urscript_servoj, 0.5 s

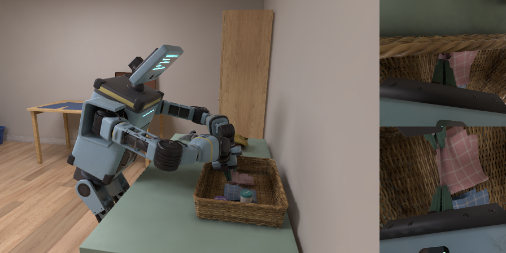R joints 100 25 -87 87 -106 63 -27, 580 -41 43, 22 32 -92, 97 -4 22, 2. L joints 101 19 -85 80 68 -76 -40, 596 58 44, 23 -11 -97, 95 -18 25, 3. Torso joints 425. Base. Camera 623 -1292 622, -18 95 -25, 98 19 1
servoj([1.7474, 0.4345, -1.5125, 1.5148, -1.8487, 1.1070, -0.4715]) # right
rq_move(251) # right
servoj([1.7557, 0.3377, -1.4784, 1.4042, 1.1896, -1.3333, -0.6907]) # left
rq_move(249) # left
set_torso([0.425])
set_base([0.000, 0.000, 0.0000])

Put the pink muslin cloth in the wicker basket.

servoj([1.7352, 0.4432, -1.5114, 1.5249, -1.8472, 1.0960, -0.4732]) # right
rq_move(216) # right
servoj([1.7532, 0.3332, -1.4854, 1.4068, 1.1829, -1.3407, -0.6841]) # left
rq_move(225) # left
